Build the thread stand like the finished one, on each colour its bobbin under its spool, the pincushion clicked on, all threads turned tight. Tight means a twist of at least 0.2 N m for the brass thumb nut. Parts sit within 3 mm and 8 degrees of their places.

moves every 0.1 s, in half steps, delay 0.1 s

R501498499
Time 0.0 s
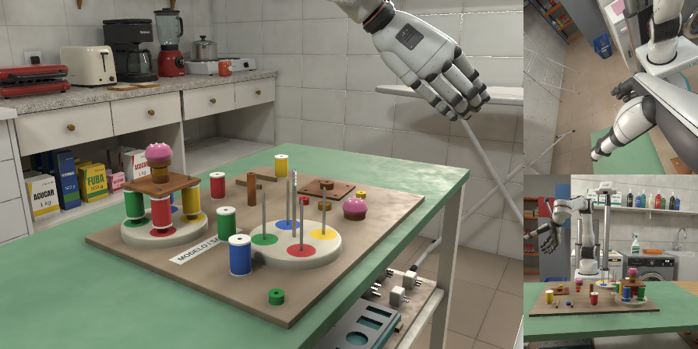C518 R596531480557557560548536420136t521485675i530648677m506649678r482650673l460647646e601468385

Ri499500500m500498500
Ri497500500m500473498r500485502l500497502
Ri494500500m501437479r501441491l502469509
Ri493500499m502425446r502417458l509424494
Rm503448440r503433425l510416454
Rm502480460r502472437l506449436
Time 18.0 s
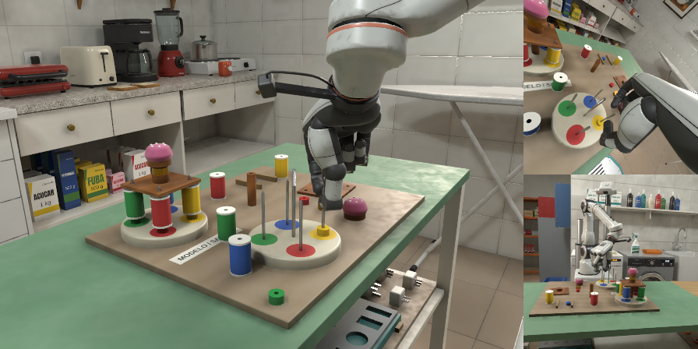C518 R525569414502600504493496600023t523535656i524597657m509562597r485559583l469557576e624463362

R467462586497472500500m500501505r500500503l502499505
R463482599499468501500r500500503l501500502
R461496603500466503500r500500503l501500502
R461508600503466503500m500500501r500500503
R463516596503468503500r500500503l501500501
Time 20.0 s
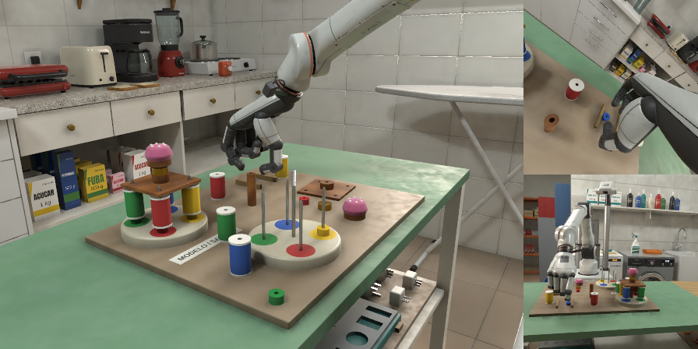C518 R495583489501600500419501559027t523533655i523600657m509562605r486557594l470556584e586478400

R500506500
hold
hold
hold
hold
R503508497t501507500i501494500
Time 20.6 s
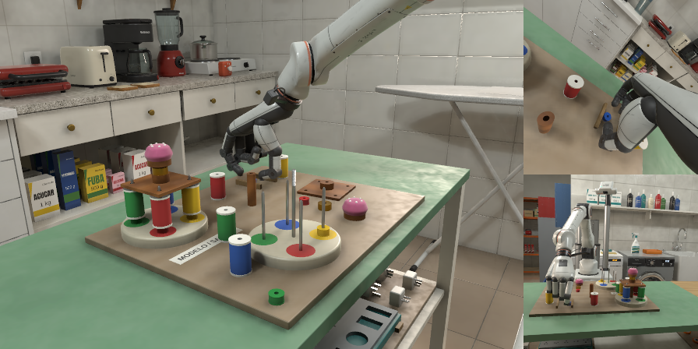C518 R495586490500600500419500558027t523533655i523600657m509562605r486557594l470556584e585479402

R503518497501500499500
R504520499i501495500
R501514499i500495500
R501508499t500501500i500495500
Rt500502500i500495500
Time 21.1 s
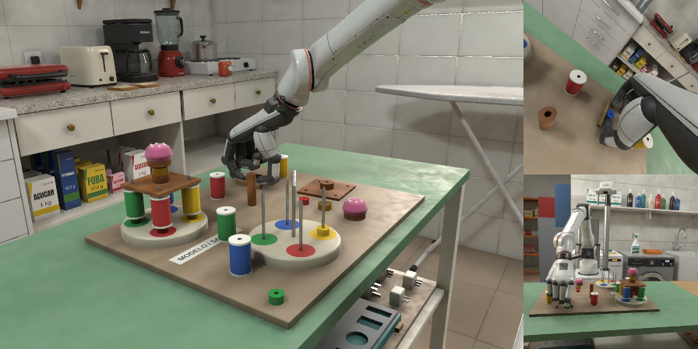C518 R495590490501600500419500558016t524540655i524593657m509562605r486557594l470556584e584480403

Rt500503500i501495500
Rt500503500i501495500
Rt500504500i500495500
Ri500495500
Rt500503500i500495500
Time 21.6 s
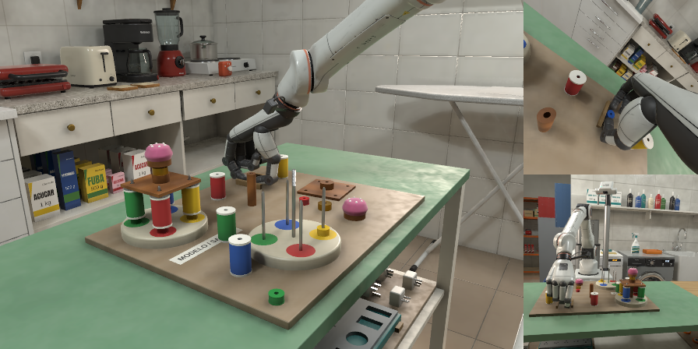C518 R495590490500600500419500558010t524544655i525588657m509562605r486557594l470556584e584480403

Rt500503500i501495500
Rt500500499i500498500
R504502496t500501499i500498499m500500499r500500499
R504494496t501503498i501496498m500500496r500500496l500500496
R504480496m500500495l501500496
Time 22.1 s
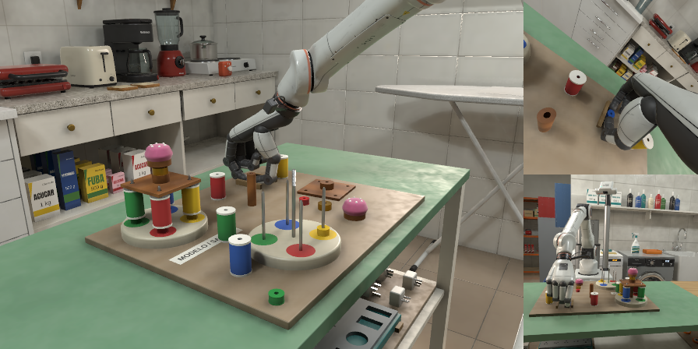C518 R495590490501600500419500558006t524546655i525585657m509562604r486557593l470556584e584479402

R504454487500496500500t501505498i501495498m500500495r500500496l501501496
R507434470500490500500t500504499m500500495r500500496l501501496
R514432444500480500500t500504499m500500496r500500496
R520440421500474500500m500500496r500501496l500501497
R523448410499470499500m500500496r500501496l500501497
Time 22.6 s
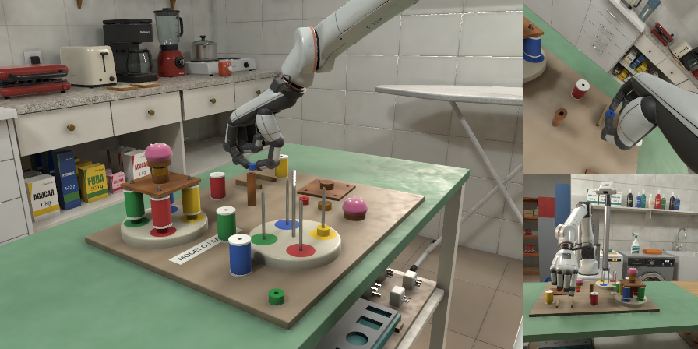C518 R497578483500600501414500552005t525546654i526584656m509562597r486557587l470557578e589474396

R525454405497468500500m500500496r500501496l500501497
R523460404497468500500m500500496r500501496l500501497
R523464401496466499500
R525468400496466499500m500502498r499502498l500501498
R526472398496466499500
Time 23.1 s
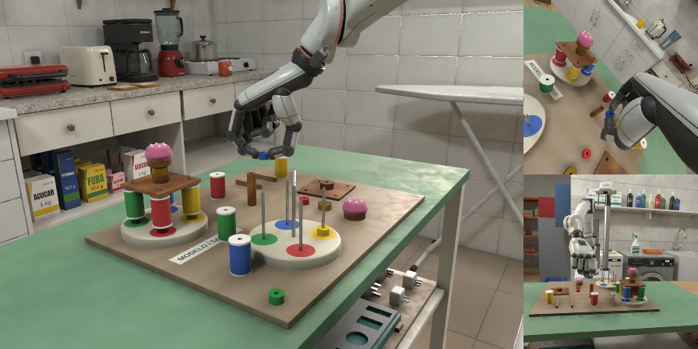C518 R503566457500600502403499524005t525546654i526583656m509562591r486558581l469559573e601466381

R525476397496466499500
R525482397497466497500m500500499r500502499
R525492405497468497500
R520504421496472499500
R513516448496482499500
